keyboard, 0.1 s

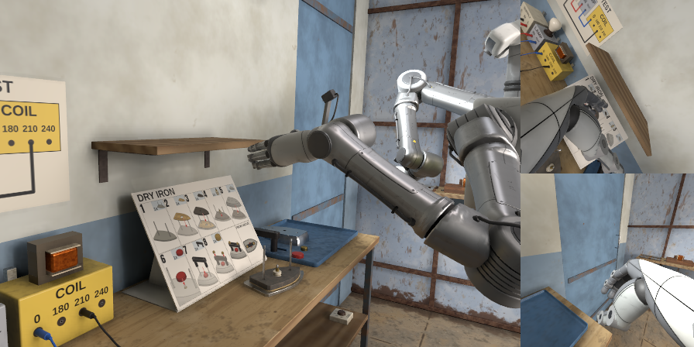R 463 249 1453, -50 79 36, 22 -28 93, 32, tips 15 27 134, 26 75 135, 7 75 136, -11 43 71. L 42 57 936, -12 8 99, 94 -31 14, 104, tips 9 10 133, 25 -112 135, 6 -113 135, -11 -113 131. Base. Camera 448, 0 13 99, 100 -3 0

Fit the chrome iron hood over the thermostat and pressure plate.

B -2 -20 -0.8
